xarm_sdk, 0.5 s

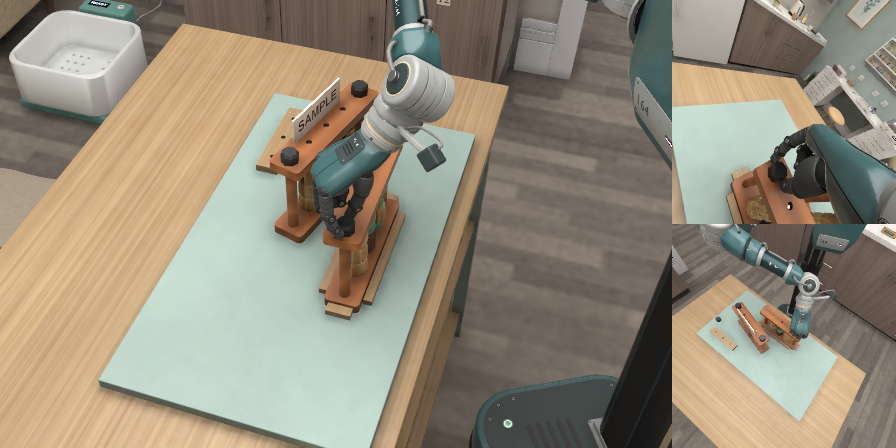R 497 -55 192, 0 0 -100, 100 10 0, 3, tips 0 33 124, 30 58 126, 7 45 69, -10 42 61, -22 41 56. Base. Camera 671 771 1064, -13 -68 -72, -98 20 0
arm.set_servo_cartesian([497.2, -55.4, 191.6, -179.8, -0.1, 95.6])
arm.set_gripper_position(26)
arm.move_thumb(0.2, 33.3, 124.5)
arm.move_index(30.3, 57.9, 125.8)
arm.move_middle(6.6, 44.5, 69.3)
arm.move_ring(-9.9, 42.4, 61.5)
arm.move_little(-21.7, 40.8, 56.0)
base.move(0.0, 0.0, 0.0)

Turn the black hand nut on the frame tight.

arm.set_servo_cartesian([497.0, -55.4, 191.6, -179.8, -0.1, 95.6])
arm.set_gripper_position(0)
arm.move_thumb(12.2, 37.1, 123.6)
arm.move_index(21.7, 51.8, 123.3)
arm.move_middle(6.6, 44.5, 68.5)
arm.move_little(-21.1, 40.8, 55.2)
